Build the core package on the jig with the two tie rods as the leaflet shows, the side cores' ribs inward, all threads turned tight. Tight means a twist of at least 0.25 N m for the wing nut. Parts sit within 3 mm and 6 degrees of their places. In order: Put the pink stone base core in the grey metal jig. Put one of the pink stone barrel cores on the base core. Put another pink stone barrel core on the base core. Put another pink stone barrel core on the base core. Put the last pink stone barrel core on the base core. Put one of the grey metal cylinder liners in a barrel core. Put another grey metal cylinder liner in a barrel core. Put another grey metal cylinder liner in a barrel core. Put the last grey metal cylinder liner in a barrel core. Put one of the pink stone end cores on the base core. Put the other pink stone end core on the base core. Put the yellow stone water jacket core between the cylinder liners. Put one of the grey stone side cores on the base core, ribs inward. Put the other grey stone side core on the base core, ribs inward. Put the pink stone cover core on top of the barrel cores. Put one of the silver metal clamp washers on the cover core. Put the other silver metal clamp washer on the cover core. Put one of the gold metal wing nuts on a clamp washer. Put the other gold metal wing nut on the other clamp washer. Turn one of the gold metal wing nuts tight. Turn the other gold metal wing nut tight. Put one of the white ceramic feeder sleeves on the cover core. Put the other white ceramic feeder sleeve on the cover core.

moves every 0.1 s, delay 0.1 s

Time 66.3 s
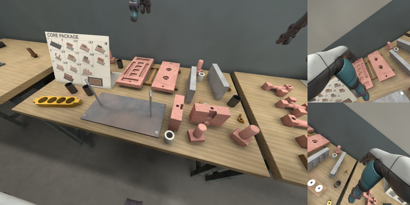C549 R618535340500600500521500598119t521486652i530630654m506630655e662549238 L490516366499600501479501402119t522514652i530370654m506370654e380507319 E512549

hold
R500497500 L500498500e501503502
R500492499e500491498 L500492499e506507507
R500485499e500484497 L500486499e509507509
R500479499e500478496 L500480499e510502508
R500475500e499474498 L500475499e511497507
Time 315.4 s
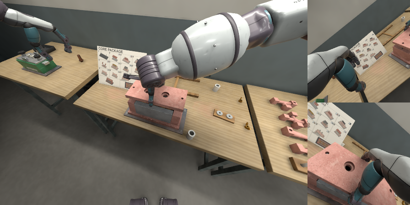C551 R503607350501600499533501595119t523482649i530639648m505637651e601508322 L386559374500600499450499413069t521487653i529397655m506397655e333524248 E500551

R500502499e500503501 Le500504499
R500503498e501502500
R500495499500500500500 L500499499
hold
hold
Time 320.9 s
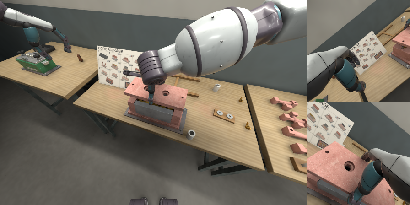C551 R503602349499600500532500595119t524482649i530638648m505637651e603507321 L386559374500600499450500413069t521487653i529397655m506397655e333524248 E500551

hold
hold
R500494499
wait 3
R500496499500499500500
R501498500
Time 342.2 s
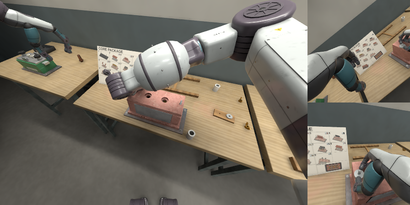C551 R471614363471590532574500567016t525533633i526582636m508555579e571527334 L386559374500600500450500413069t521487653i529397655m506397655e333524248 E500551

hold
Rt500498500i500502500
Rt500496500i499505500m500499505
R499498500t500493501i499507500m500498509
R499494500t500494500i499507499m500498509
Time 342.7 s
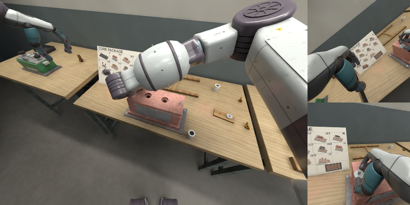C551 R471614363471590532574500567020t524529633i525586636m508555582e571527334 L386559374500600500450500413069t521487653i529397655m506397655e333524248 E500551

R500487500t500497499m500500507
R503482500500499500500t500501499i500501499m500501505
R513479499499494500500t500499500i500501500e523483494
R527480497498488499500t500499500e542478488
R542487496498482497500e562481481
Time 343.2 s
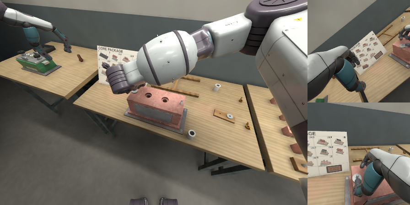C551 R474605362470590530570500571027t524525633i525591635m508554592e576521332 L386559374500600499450500413069t521487653i529397655m506397655e334523248 E500551

R552493496498477497500e574484472
R556501494497475497500e582488465
R556500494497474497500e581490457
R555500494497474496500m500500501e577494452
R555500494498474496500e573498447
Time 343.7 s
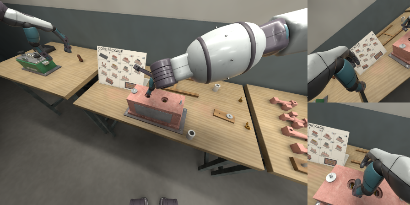C551 R500603359467593513534499594028t524524633i525592635m508554592e612513318 L386559374500600500450500413069t521487653i529397655m506397655e333524248 E500551

R555500494499474496500e566499444
R556500494499474496500e558497442
R556500494499475496500e551497442
R555501494499475496500e542496445
R550503495500476497500e532494452
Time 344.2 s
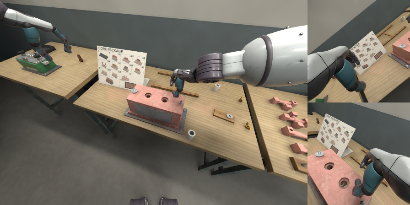C551 R529603355473596497488499599028t524524633i525592635m508554593e645512289 L386559374500600500450500413069t521487653i529397655m506397655e333524248 E500551

R546508495500478497500
R543510496500480497500
R540513496500482497500
R538514496501482497500e516514475
R537516496501482497500e518530476
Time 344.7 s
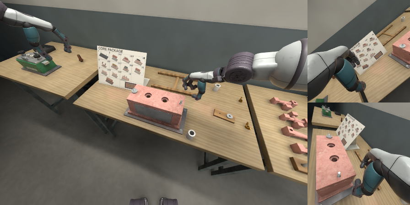C551 R552608352481598490452500588028t524524633i525592635m508554593e658511269 L386559374500600500450500413069t521487653i529397655m506397655e334524248 E500551

R538516495501482498500e518539475
R540516494501481498500e515536476
R543519493502479497500e513535476 Le500501501
R546520494503478497500
R550521493503477497500
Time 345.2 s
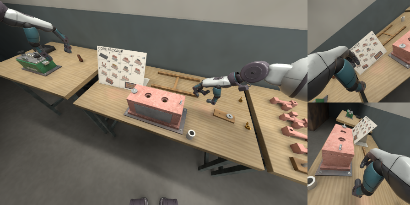C551 R574617349489599489425499566028t524524633i525592635m508554593e667528256 L386559374500600500450500413069t521487653i529397655m506397655e333524248 E500551

R551522492503476497500
R551521493503475498500
R552521493503475498500e501505498
R552522493503475498500
R552521493503475498500
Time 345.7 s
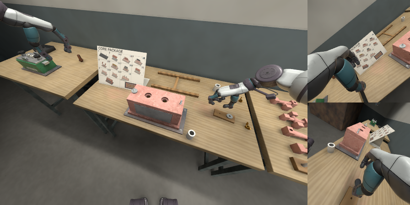C551 R601628345496600493404498528028t524524633i525592635m508554593e669535249 L386559374500600500450500413069t521487653i529397655m506397655e333524248 E500551

R551521493503475498500
R550522493504476498500e498503507
R544521494503480498500e497501510
R534518495502484498500
R519516498500490498500
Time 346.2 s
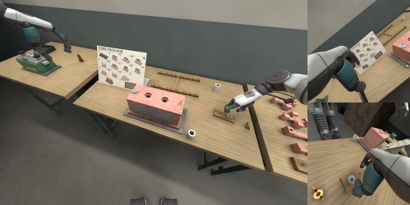C551 R626638342498600500401498487028t524524633i525592635m508554593e669538250 L386559374500600500450500413069t521487653i529397655m506397655e333524248 E500551

R506513500
R500507500
hold
R500500500
hold
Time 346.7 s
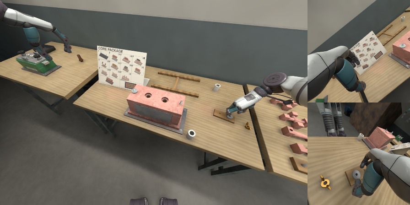C551 R630643342500600500402499482028t524524633i525592635m508554593e668539253 L386559374500600500450500413069t521487653i529397655m506397655e334524248 E500551

R500501500
R497504500
R495508500501500500500
R494514500
R495518500
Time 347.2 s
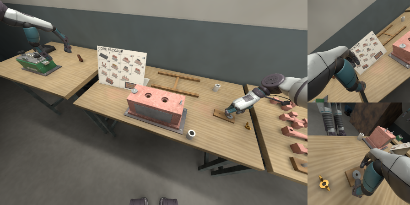C551 R628645342500600500402500482028t524524633i525592635m508554593e668540254 L386559374500600500450500413069t521487653i529397655m506397655e334524248 E500551

R497516500
R500510500
R500504500
R500501500
hold
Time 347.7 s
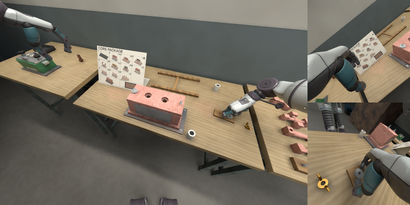C551 R627651342500600500402500482028t524524633i525592635m508554593e667542256 L386559374500600500450500413069t521487653i529397655m506397655e333524248 E500551

hold
Rt500501500i500498500
Rt500504500i501495500
Rt500505500
Rt500505500i501495500
Ri500495500
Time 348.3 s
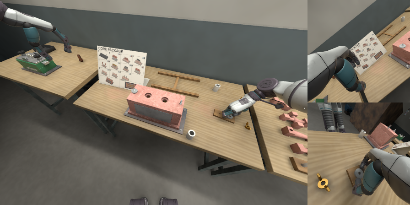C551 R627651342500600501402500482022t524528633i525587635m508554593e667542256 L386559374500600500450500413069t521487653i529397655m506397655e333524248 E500551

Rt500502500i500495500
Rt500502500i500498500
Rt500499500m500500499
R500501500t500501499i500497499m500500497
Rm500500496
R500501500t500503499i501496499m500500496
R500501500t500503500m500500497
